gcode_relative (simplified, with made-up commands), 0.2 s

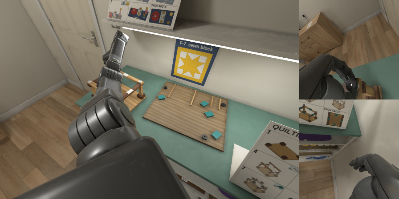R 277 -375 204, -25 4 -97, 95 -16 -26, 96, tips 15 -12 123, 21 106 124, 4 106 125, -13 107 122, -28 104 102. L 154 864 169, 0 0 -100, 76 -65 0, 19, tips 15 -30 124, 23 -64 125, 6 -63 125, -10 -40 63, -21 -39 58. Base. Head 62 46. Camera 29 73 618, 32 61 -72, 88 -47 0

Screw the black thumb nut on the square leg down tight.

T1 G91 G1 X0.5 Y0.0 Z-0.1
T2 G91 G1 X1.3 Y-0.6 Z-0.6 A-0.1 B-0.1 C-11.8 S3.8
T2 M100 (thumb) 0.5 -1.5 -0.8
T2 M100 (index) 0.1 1.3 -1.0
T2 M100 (ring) 0.1 0.2 -2.5
T2 M100 (little) 0.1 0.0 -1.3
